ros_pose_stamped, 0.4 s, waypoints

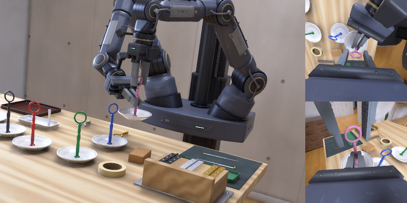R 536 -74 933, 47 79 -38, 86 -51 1, 9. L 535 -75 1001, 1 0 -100, -99 16 -1, 45. Camera 1753 424 1223, -92 -34 -21, -36 92 12
right_pose: {position: {x: 0.5359, y: -0.0744, z: 0.9332}, orientation: {x: -0.720, y: -0.416, z: -0.484, w: 0.272}}
right_gripper: {position: 0.0090}
left_pose: {position: {x: 0.5346, y: -0.0748, z: 1.0010}, orientation: {x: -0.647, y: 0.763, z: -0.002, w: 0.002}}
left_gripper: {position: 0.0447}

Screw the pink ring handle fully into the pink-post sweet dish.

right_pose: {position: {x: 0.5363, y: -0.0753, z: 0.9340}, orientation: {x: -0.720, y: -0.416, z: -0.484, w: 0.272}}
right_gripper: {position: 0.0001}
left_pose: {position: {x: 0.5342, y: -0.0738, z: 1.0012}, orientation: {x: -0.915, y: 0.404, z: 0.000, w: 0.000}}
left_gripper: {position: 0.0047}
